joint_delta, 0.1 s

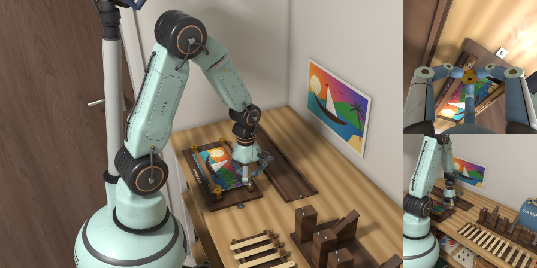R joints -14 10 134 -6 26 -163, 300 79 837, 0 0 -100, -100 -3 0, 22, tips 0 -21 132, 17 9 133, -15 8 132. Torso joints 201. Base. Camera -62 -901 1691, 19 82 -54, 95 -28 -10

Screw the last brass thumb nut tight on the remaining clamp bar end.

R509515499501486492485t500502499i496497497m504499498 B500500500
